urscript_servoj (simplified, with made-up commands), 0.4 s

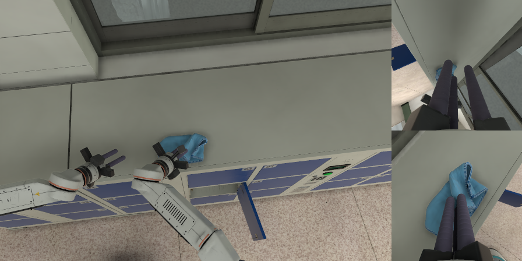R joints 133 52 55 112 -88 -93 89, 697 -330 1059, 64 -38 -67, -16 -92 36, 9. L joints 134 22 62 107 -83 -45 41, 649 -97 1088, 61 -43 -67, 77 52 37, 30. Torso joints 654. Camera 343 -408 2153, 37 3 -93, 6 -100 0
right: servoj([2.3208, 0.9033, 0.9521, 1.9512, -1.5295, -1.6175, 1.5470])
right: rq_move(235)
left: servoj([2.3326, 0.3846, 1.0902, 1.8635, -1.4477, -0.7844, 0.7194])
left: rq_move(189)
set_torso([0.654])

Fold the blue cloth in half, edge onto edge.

right: servoj([2.3385, 0.8915, 0.9541, 1.9368, -1.4969, -1.6316, 1.5294])
right: rq_move(240)
